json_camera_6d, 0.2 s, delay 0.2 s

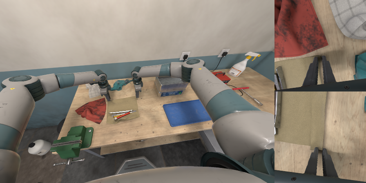R 0 38 844, 0 67 75, -15 -74 66, 13. L -255 67 820, 0 67 74, -15 -73 66, 13. Base. Head -8 48. Camera 1578, 0 -66 -75
{"right": {"position": [0.000, 0.038, 0.844], "rotation": [-0.989, 0.111, -0.097, -0.148, -0.737, 0.660], "gripper": 0.013}, "left": {"position": [-0.255, 0.067, 0.820], "rotation": [-0.989, 0.107, -0.099, -0.146, -0.734, 0.664], "gripper": 0.013}, "base": [0.000, 0.000, 0.000], "head": [-0.140, 0.839]}

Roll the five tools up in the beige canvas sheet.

{"right": {"position": [0.001, 0.047, 0.838], "rotation": [-0.989, 0.112, -0.096, -0.148, -0.741, 0.655], "gripper": 0.038}, "left": {"position": [-0.253, 0.074, 0.813], "rotation": [-0.989, 0.109, -0.098, -0.146, -0.738, 0.659], "gripper": 0.038}, "base": [0.000, 0.000, 0.000], "head": [-0.140, 0.839]}
